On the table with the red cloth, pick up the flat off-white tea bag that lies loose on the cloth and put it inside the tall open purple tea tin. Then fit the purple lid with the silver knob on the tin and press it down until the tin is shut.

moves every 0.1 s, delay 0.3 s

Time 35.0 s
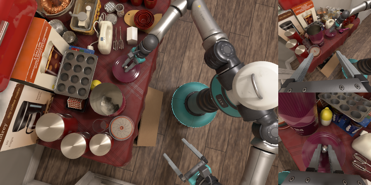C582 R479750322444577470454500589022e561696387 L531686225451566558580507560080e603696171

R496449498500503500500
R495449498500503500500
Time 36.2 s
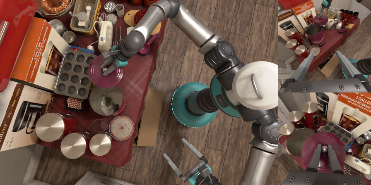C582 R458701304440577478466500594022e533681369 L531686225451566557580507560080e603696171

R495501497
hold
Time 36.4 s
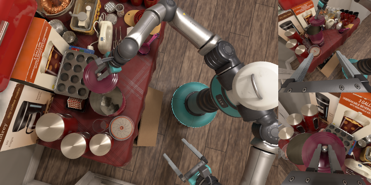C582 R453702299440577479467500595022e528678363 L531686225451566557580507560080e603696171

R500500500
hold
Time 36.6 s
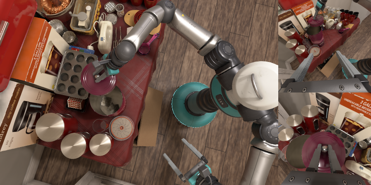C582 R451702298440577479467500595022e527678361 L531686225451566557580507560080e603696171

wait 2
R503501491
R506502481499501499500
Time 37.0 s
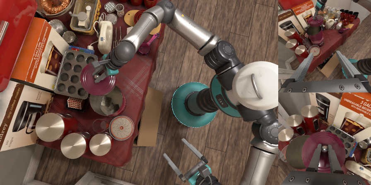C582 R451702298440577479467500595022e527678361 L531686225451566558580507560080e603696171

R509503474498501499500
R510503472498500500500
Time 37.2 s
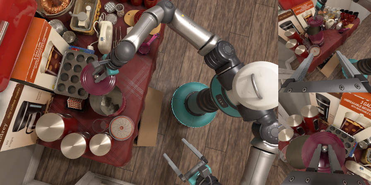C582 R451702298439577479467500595022e527678361 L531686225451566558580507560080e603696171

R510503471498500500500
R509504472498500499500
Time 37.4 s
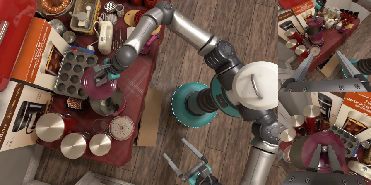C582 R453703292440577479468501595022e525678359 L531686225451566558580507560080e603696171

R507506478498499499500
R505507485
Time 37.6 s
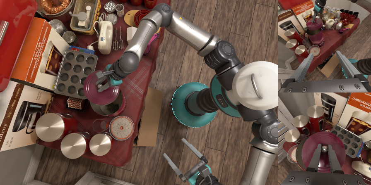C582 R455704286440577477468503595022e524677356 L531686225451566558580507560080e603696171

R503506492
R502505495
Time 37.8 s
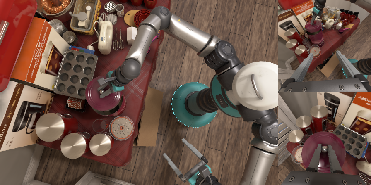C582 R457705280441577476468504595022e522677353 L531686225451566558580507560080e603696171

R501503496
R501502497
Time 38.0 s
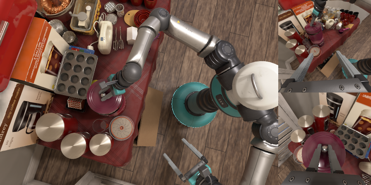C582 R458706277441577475467505594022e521677352 L531686225451566558580507560080e603696171

R501502498
R501502498501500500500
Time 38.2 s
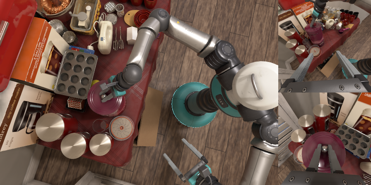C582 R458707276441577475468505594022e521677351 L531686225451566558580507560080e603696171

R501503499502500500500e500496498
R500503499502500501500
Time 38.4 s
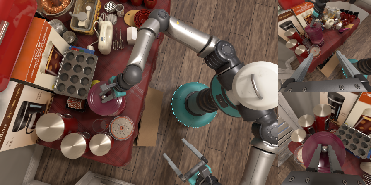C582 R458708276441577476468505594022e520677351 L531686225451566558580507560080e603696171

R500503499502500501500
R500504500502500501500
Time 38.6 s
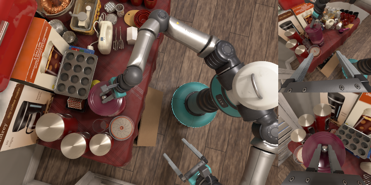C582 R458708276441577477468503595022e520677350 L531686225451566558580507560080e603696171

R500503500501500500500
hold
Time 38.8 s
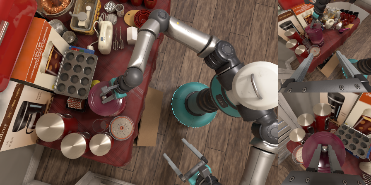C582 R458709275440577478468502595022e520676350 L531686225451566558580507560080e602696171

hold
hold
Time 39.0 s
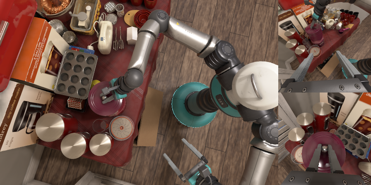C582 R458710275439577479468500595022e520676349 L531686225451566558580507560080e602696171

hold
hold
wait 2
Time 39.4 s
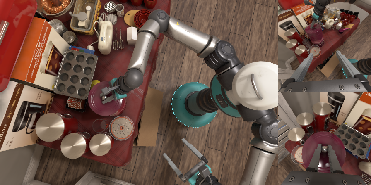C582 R458710275440577479468500595022e520676349 L531686225451566558580507560080e602696171

hold
R501505500
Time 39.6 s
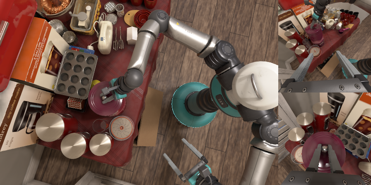C582 R458710275440577479468500595022e520676349 L531686225451566558580507560080e602696171

R501511500
R501516500
R501521500
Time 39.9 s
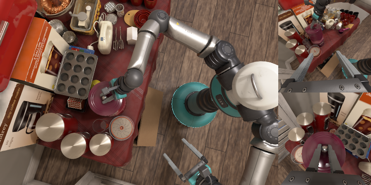C582 R458710275439577479468500595022e520676349 L531686225451566558580507560080e602696171

R501526500
R501529500
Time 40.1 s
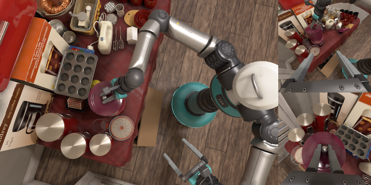C582 R458710275438575479468500595022e520677350 L532686225451566558580507560080e602696171

R501528500
R501527500
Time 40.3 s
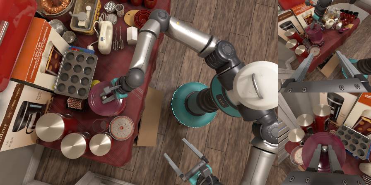C582 R458710276437574478468501595023e520677350 L532686225451566557580507560080e602696171

R501520500
R501513500
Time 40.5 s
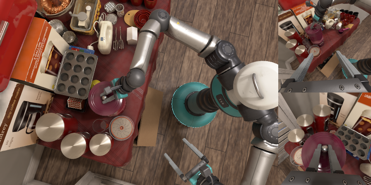C582 R458711276436573478468501595022e520678351 L532685225451566557580507560080e603696171

R501505500
R501499500
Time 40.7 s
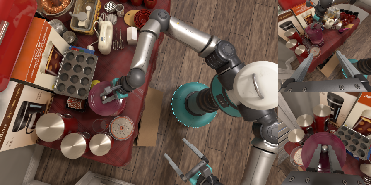C582 R458711276436573478468501595022e520678351 L532686225451566557580507560080e603696171

R501495500
R500493499
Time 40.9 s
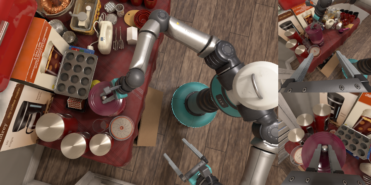C582 R458711276438575478468500595022e520678350 L532686225451566557580507560080e603696171

hold
R500497500
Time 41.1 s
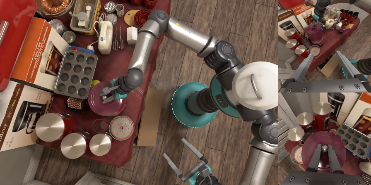C582 R458711276439577479468500595022e520677350 L531686225451566558580507560080e602696171

hold
hold
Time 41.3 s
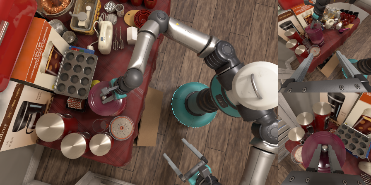C582 R458709275440577479468500595022e520677349 L531686225451566558580507560080e602696171

hold
hold
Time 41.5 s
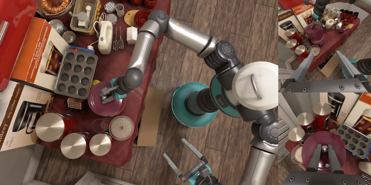C582 R458709275440577479468500595022e520677349 L531686225451566558580507560080e602696171

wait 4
R501501500
R501503500
R500504500
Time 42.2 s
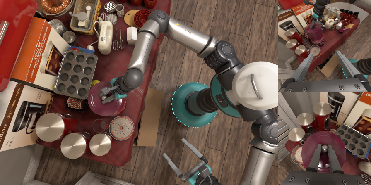C582 R458709275440577479468500595022e520677349 L531686225451566558580507560080e602696171

R500503500500500500523
hold
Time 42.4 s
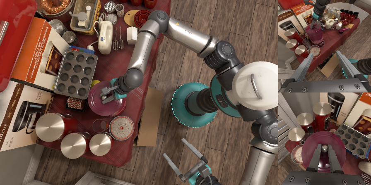C582 R458710275440577479468500595022e520677349 L531686225451566558580507560080e602696171

hold
hold
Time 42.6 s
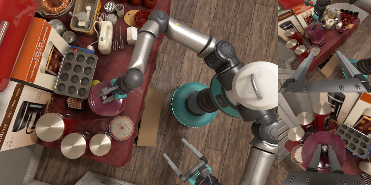C582 R458711275440577479468500595022e520677349 L531686225451566558580507560080e602696171

hold
hold
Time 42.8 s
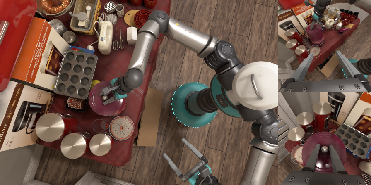C582 R458711275440577479468500595037e520677349 L531686225451566558580507560080e602696171

R501499500
R504491501
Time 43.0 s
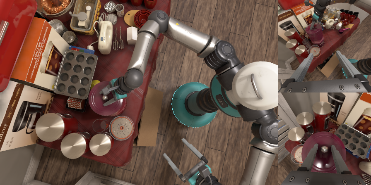C582 R458711275440577479468500595045e520677349 L531686225451566558580507560080e602696171

R509481503500500500506
R517470506
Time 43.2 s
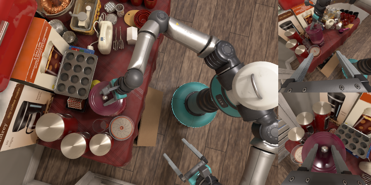C582 R458711275440577479468500595045e520677349 L531686225451566558580507560080e602696171

R523462508500500500510e507484506
R526458510e509482508
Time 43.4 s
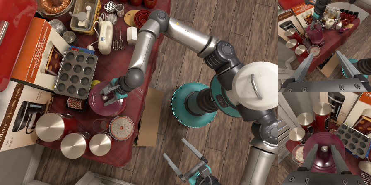C582 R460708276440577479468500595045e520677349 L531686225451566558580507560080e602696171

R526461510501500500504
R522468508
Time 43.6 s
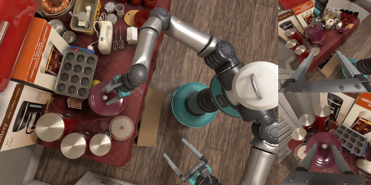C582 R464700277440577479467500595056e521675351 L531686225451566558580507560080e602696171

R517476505
R510485503
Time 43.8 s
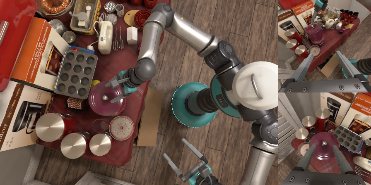C582 R470691280439577479468500595062e523671352 L531686225451566558580507560080e602696171

R504492501
R501497500
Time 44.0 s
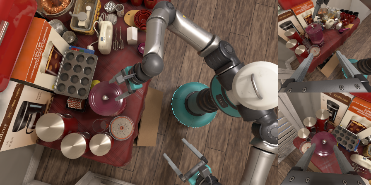C582 R474685281439577479467500595063e524668353 L531686225451566558580507560080e602696171

hold
hold
